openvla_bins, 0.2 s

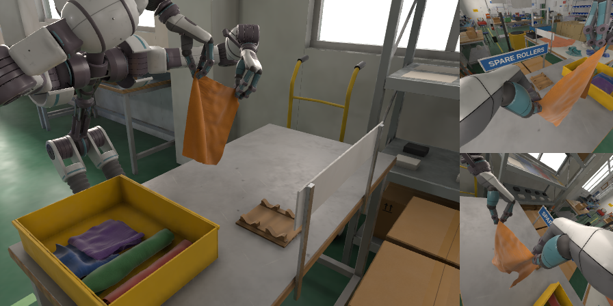R -99 -249 1019, -1 91 41, 100 4 -5, 0, tips 18 51 153, 29 62 154, 7 64 154. L 32 -219 1211, -40 91 12, -58 -35 74, 0, tips 21 -47 154, 30 -64 155, 6 -61 153. Base. Camera 1465, 1 -91 -42

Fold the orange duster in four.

124 137 132 131 142 136 0 128 128 128 128 128 128 128 128 128 127 124 131 135 127 118 0 128 128 128 128 128 128 128 128 128 128 128 128
